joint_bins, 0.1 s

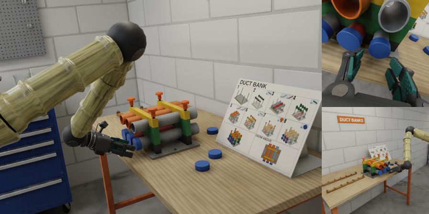R joints 119 30 36 128 40 89 143, 714 -241 45, 72 -51 -48, -58 -82 0, 63. Torso joints 567. Base. Camera -253 -975 526, 84 48 -25, 47 -88 -10

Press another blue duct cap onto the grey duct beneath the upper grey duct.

132 132 121 135 111 122 124 97 128 128 128 128
